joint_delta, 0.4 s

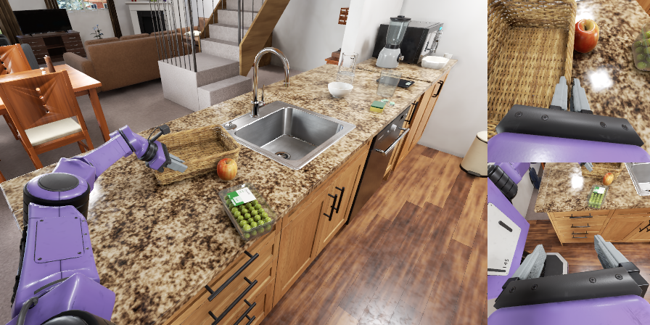R joints 127 61 82 120 129 71 -63, 367 -54 1245, -8 78 -63, 99 14 5, 94. L joints 107 82 52 43 134 67 -106, 507 734 984, 70 -17 -69, -39 -91 -16, 12. Torso joints 776. Camera 114 62 1510, 60 57 -56, 69 -72 0

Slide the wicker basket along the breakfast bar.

R500498500499500499501500 L586626539700264367805488
